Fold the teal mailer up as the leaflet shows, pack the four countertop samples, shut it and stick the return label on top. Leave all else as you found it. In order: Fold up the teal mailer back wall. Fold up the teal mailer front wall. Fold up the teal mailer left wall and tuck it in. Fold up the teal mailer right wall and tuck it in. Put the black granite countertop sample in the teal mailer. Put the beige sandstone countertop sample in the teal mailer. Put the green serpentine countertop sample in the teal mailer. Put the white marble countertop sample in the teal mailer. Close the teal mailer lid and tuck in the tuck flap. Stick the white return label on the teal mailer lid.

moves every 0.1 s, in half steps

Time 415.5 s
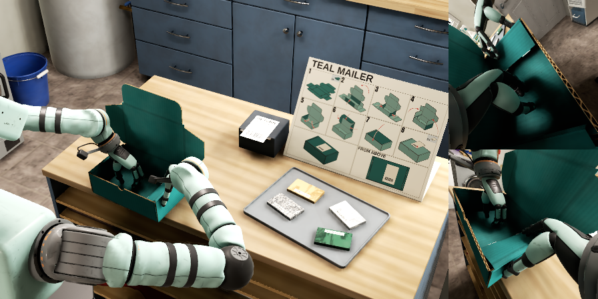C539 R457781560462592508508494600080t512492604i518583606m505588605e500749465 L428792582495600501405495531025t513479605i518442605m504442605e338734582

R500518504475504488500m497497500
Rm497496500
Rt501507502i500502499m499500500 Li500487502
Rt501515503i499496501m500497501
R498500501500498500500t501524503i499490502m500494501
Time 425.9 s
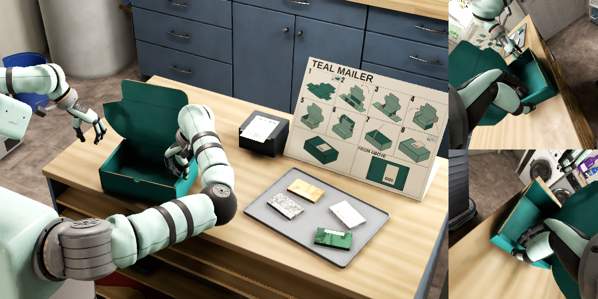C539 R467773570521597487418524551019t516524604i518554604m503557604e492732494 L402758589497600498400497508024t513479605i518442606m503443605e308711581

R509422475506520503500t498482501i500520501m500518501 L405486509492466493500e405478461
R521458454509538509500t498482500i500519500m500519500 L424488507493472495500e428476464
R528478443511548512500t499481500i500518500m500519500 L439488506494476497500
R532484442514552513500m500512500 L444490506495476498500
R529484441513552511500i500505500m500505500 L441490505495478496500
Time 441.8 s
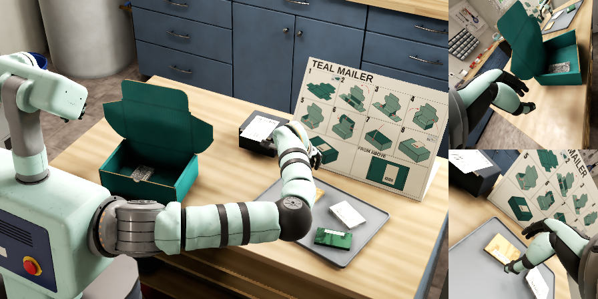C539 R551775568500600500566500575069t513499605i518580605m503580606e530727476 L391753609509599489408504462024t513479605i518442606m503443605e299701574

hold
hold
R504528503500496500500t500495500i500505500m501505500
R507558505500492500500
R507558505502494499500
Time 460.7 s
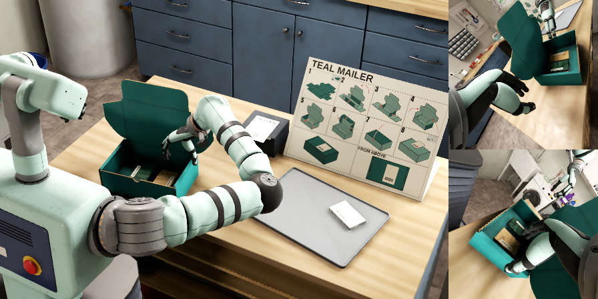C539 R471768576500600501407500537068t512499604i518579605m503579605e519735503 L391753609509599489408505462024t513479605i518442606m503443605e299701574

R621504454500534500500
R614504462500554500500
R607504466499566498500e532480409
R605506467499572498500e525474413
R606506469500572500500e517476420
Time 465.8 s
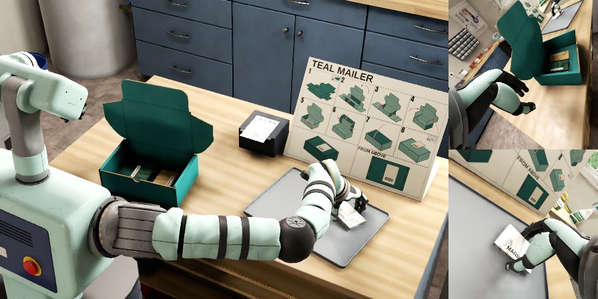C539 R577791545500600500589500546059t512503605i518575606m503575605e530732465 L391753609509599489408504462024t513479605i518442606m503443605e299701574

Rt500504500i500496500m500495500
Rt500504500i500496500m500499500
Rt500504500i500496500m500501500
Rt500499500i500501500m500499500
Rt501507500i500496500m500496500
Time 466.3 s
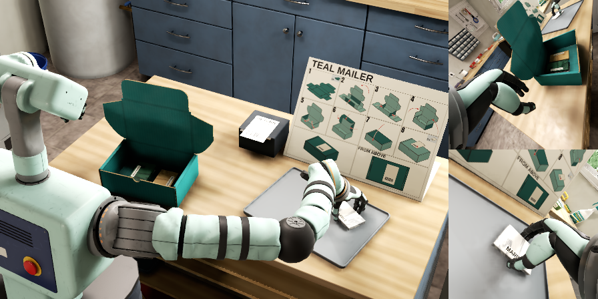C539 R577791545500600500589500546053t512506605i518571606m503572606e530732465 L391753609509599489408504462024t513479605i518442606m503443605e299701574

Rt501515499i499490499m500493499
Rt501522498i499486499m500492499
hold
R494482497t501522497i500486498m500492498
R487456493500498500500
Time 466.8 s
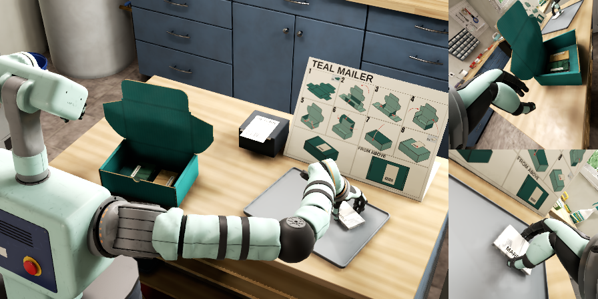C539 R577790545500600500589500546050t513508605i517570605m503570605e530731465 L391753609509599489408504462024t513479605i518442606m503443605e299701574

R466434501500482500500
R435424515500458500500
R413430525500440500500
R402446529500432500500
R396464530501428502500
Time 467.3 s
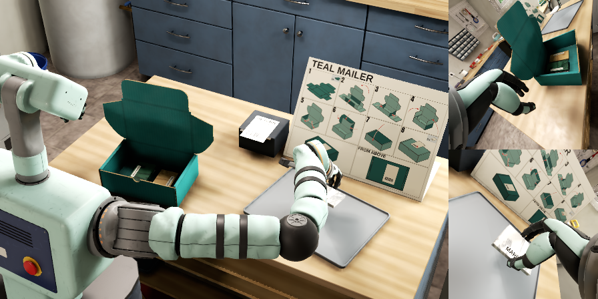C539 R559774549501600500564499577049t513507605i518569605m503570605e530723458 L390753609509599489408504462024t513479605i518442606m503443605e299701574

R393478530499426503500
R392486528498426501500
R392488528501426502500
R390488529501426502500e501512527
R390486529501428502500
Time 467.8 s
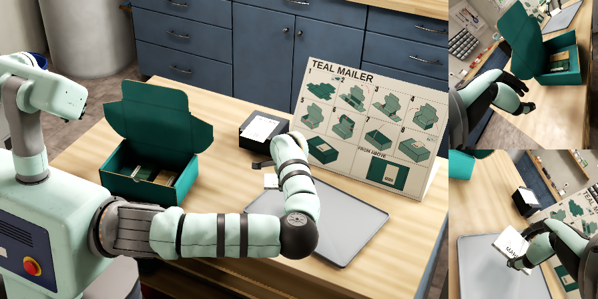C539 R531770558501600500500500600049t513507605i518569605m503570605e531724461 L391753609509599489408504462024t513479605i518442606m503443605e299701574

R390486529501428502500
R390486529501426502500
R389486527500426500500
R391488526500426500500
R392488528498428501500
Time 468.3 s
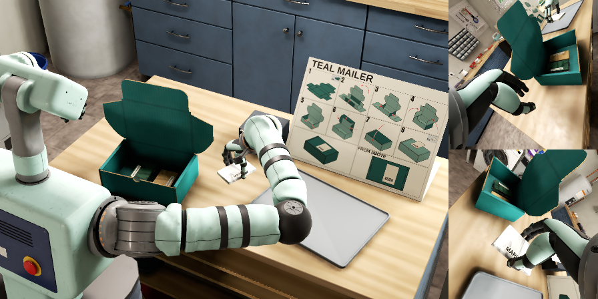C539 R502768566501600500437500578049t513507605i518569605m503570605e529730478 L391753609509599489408504462024t513479605i518442606m503443605e299701574

R390486529498428501500
R388488530501436502500
R384492534501452502500
R379496542500470500500
R373500547
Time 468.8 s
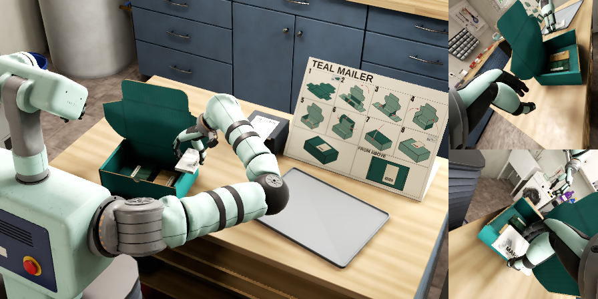C539 R474766575500600500407500538049t513507605i518569605m503570605e519733504 L390753609509599489408504462024t513479605i518442606m503443605e299701574

R391518542
R426546527
R462570514
R490586503
R503580496
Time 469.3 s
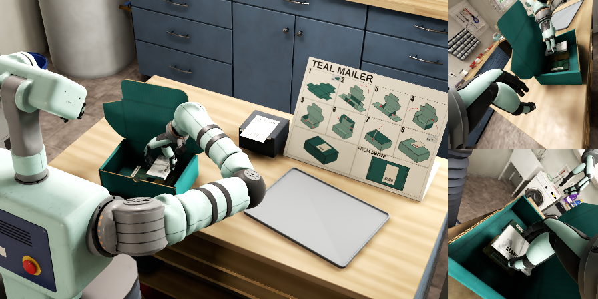C539 R452778584501600499406501535049t513507605i518569605m503570605e509743514 L390753609509599489408505462024t513479605i518442606m503443605e299701574

R503554496
R501526497
R501508497
hold
hold
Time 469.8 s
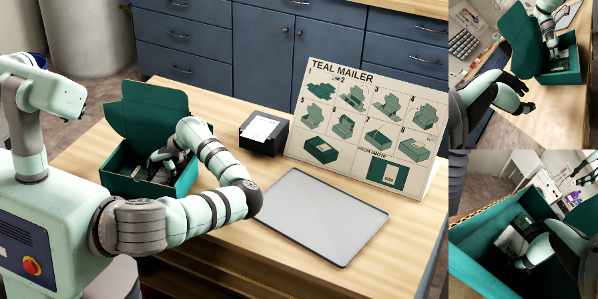C539 R453789584500600500407500536049t513507605i518569605m503570605e508748513 L390753609510599489408505462024t513479605i518442606m503443605e299701574

hold
hold
hold
R502496495
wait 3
Rt500511499i500493500m500496500
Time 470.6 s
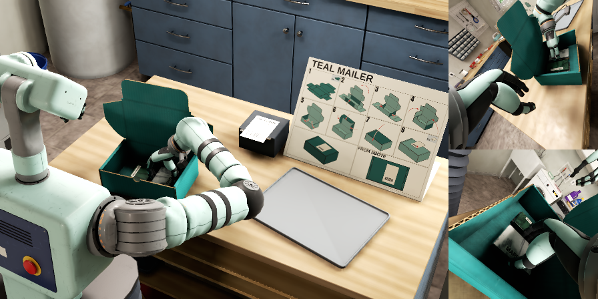C539 R453789583500600500407500536049t513507605i518569605m503570605e508748512 L390753609509599489408504462024t513479605i518442606m503443605e299701574

Rt499500500i500499500m500499500
Rt500499500i500501500m500501500
Rt500499500i500502500m500502500
Rt500499500i500502500m500503500
Rt500498500i500503500m500503500
Rt500493500i500508500m500507500
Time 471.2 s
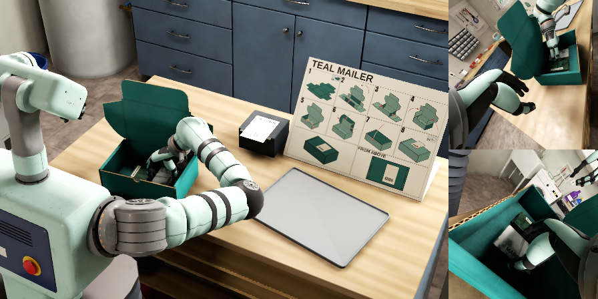C539 R453789583500600500407500536056t512504605i518573605m503573605e508747512 L390753609509599489408505462024t513479605i518442606m503443605e299701574

Rt500494500m500508500
Rm500508500
hold
R501482497m501503500
R501452497
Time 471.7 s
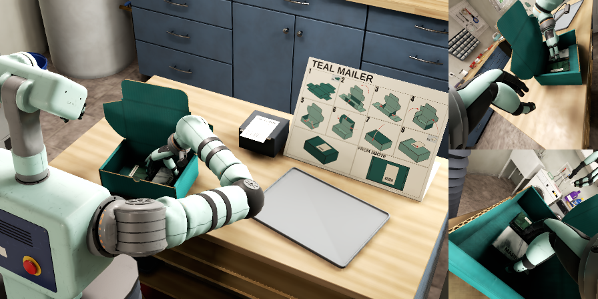C539 R453788583500600500407500536069t512498605i518580605m503581605e508747512 L390753609509599489408504462024t513479605i518442606m503443605e299701574

R503422496501500502500m500499500
R508404493504500503500m500498500
R526406485510500510500
R553420473521502521500
R579436461530502529500
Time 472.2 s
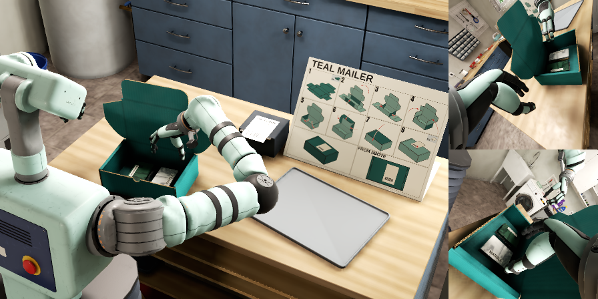C539 R460764580490599512408486536069t512498605i518580605m504580605e516738507 L390753609510599489408505462024t513479605i518442606m503443605e299701574

R593446453536504535500
R576462460530504529500
R537482480
R507494496504500503500
hold
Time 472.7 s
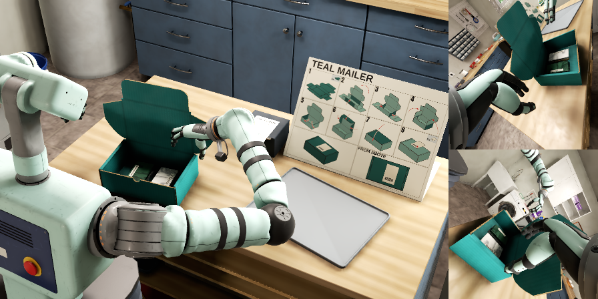C539 R472757574475593529412466533069t512498605i518580605m504580605e523744489 L390753609509599489408504462024t513479605i518442606m503443605e299701574

hold
R501498497
B499499501
B493495511
B481487528
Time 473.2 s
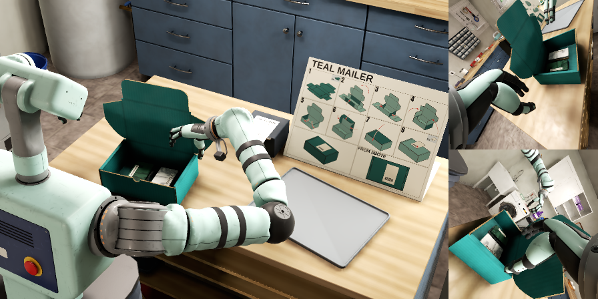C539 R471758575475593528411466532069t512498605i518580605m504580605e523744489 L388754607510599488409504460024t513479605i518442606m503443605e298701571

B471480543
B468478547
B473482540
B485490523
hold
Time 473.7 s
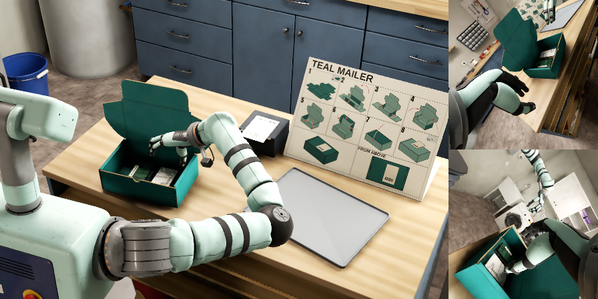C539 R460756564471592526408466519069t512498605i518580605m504580605e522744491 L373752586511599492415505448024t513479605i518442606m503443605e288701541

hold
hold
hold
hold
hold
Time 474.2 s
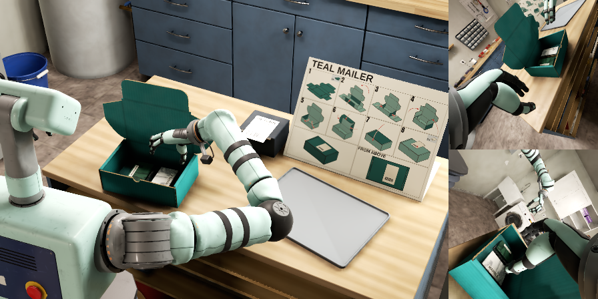C539 R459757567471593525408466520069t512498605i518580605m504580605e523744491 L373753589511599490414505448024t513479605i518442606m503443605e288701541

hold
hold
hold
R500498500503500501500t501499500i500501500m500501500 L506492500
R503498503512502508500t501494500i500507500m500507500 L539458496502494495500t500506500i500494500m500494500
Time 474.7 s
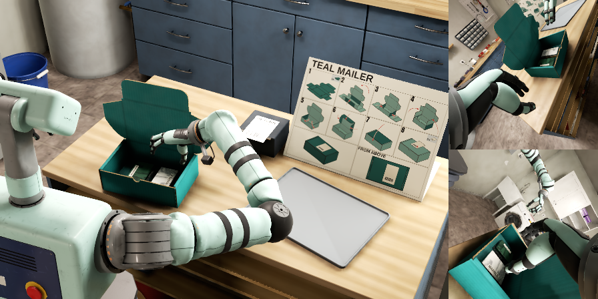C539 R460758568471592525408466520069t512498605i518580605m504580605e522745491 L374753590511599490414504448024t513479605i518442606m503443605e289701541

R507500508521506516500t500491499i500508500m500510500 L573424496505486492500t500511500i500489500m500488500
R511502513526508518500i500507499m500508500 L591412498507484489500t500515500i500485500m500485500
R514502516528508519500 L596410501506484487500
R511504517527508520500 L595410503506484487500
R508504516527508520500 L593414504507484489500
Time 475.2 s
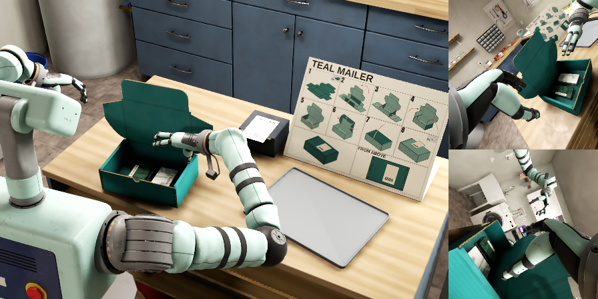C539 R462758574458576549418445515080t512490603i518589604m504590606e519757485 L400728591522597498424516437055t513494605i518427606m503427605e300699554

R508502516527508520500 L597428503505484490500
R510502516526506518500 L604446504504486492500
R510504516528506517500 L615470511502490495500e607482552
R508504516528508519500 L623490516501492497500
R506504517527508520500 L626500518501492497500
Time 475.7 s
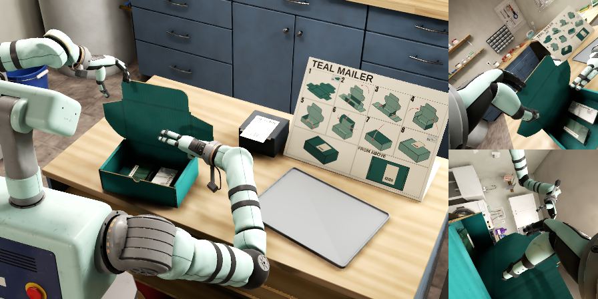C539 R464759579451555567428430504080t512490603i518589604m504590605e509772482 L428719593526596502432520430056t513495605i518426606m503427605e327694568

R506504517526508518500 L626502518502494499500
R506504517526508518500 L626502518502494499500
R506504515524508519500 L616502515501494497500
R503500508515506512500 L571502508501496497500
R500498500506502504500
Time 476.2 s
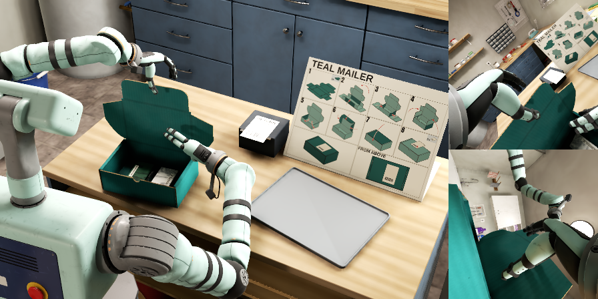C539 R467760584449531580440420493080t512490603i518589604m504590605e497782483 L459720597526597503435520426056t513495605i518426606m503427605e358694571

hold
hold
R496496500
hold
R498496501
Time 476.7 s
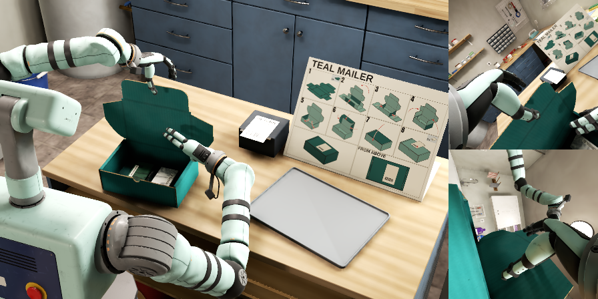C539 R466760584448531580440420492080t512490603i518589604m504590605e496782483 L458720598527596504436521426056t513495605i518426606m503427605e358694571

R496496500
hold
hold
R497496499
L499496498
hold
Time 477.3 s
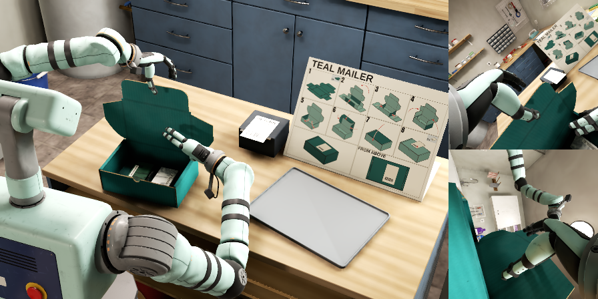C539 R466760584448531580440420492080t512490603i518589604m504590605e496782483 L458720598527596504436521426056t513495605i518426606m503427605e358694571

hold
hold
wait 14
R501494504 L497520492484500514500
R503492509 L494538485469500526500
L491528469472500523500
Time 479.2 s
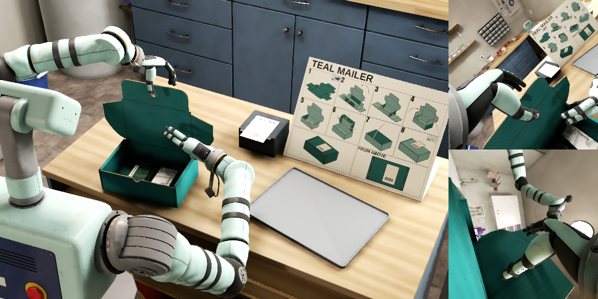C539 R466759585448531580440420492080t512490603i518589604m504590605e496781484 L457724596517598493434506425056t513495605i518426606m503427605e362694570

L483510455482500515500
L479500448489500510500
L478498446492500507500
L478502446494500507500
L479508448497500503500
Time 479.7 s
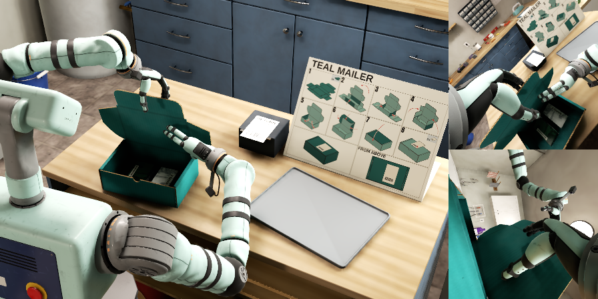C539 R466759585448531580440420492080t512490603i518589604m504590605e496781484 L452727583507598482435491425057t513495605i518425606m503427605e360691569

L479514450503500497500i500502500
L480520452506500493500i500503500
R497498499 L482530458510500492500
R496500501m498500500 L484540463513502489500i500505500
R498504505m497500500 L487550471515502488500i500505500
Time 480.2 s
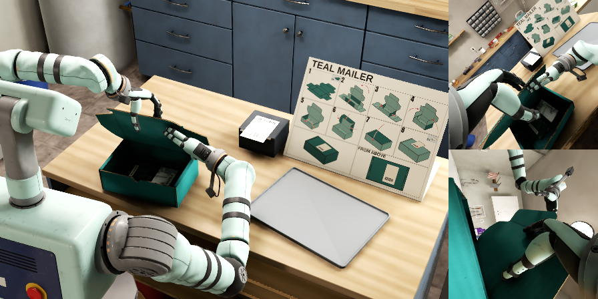C539 R466760585448530580440420491080t512490603i518589604m507590605e496781484 L448734571514599490435502424058t513495605i518424605m503425605e352691570

R501508508 L491556480514500486500i500505500e486526509
R502512510m496499500 L495558493516500486500
R502514510m496497501 L499560503516502486500i500499500m501502501
R503512508m496496501 L502558512517502483500m500502501
R502510506m496496501 L504552516517500483500
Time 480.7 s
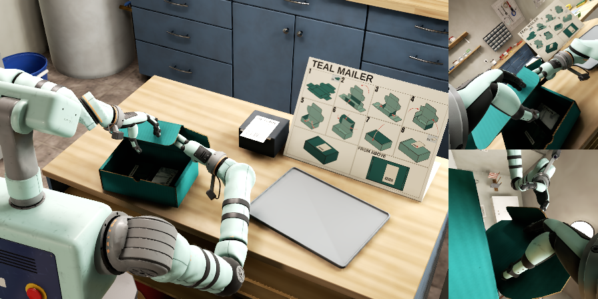C539 R467763586448530580440420491080t512489603i518589604m504592605e495782486 L447747570527596505436521427055t513495605i518428605m504426605e349701573

R501506504m497496501 L503532509511500490500i500499500
hold
Rm498497500 L501506502m499499502
L501504502501498502500m499498502
hold
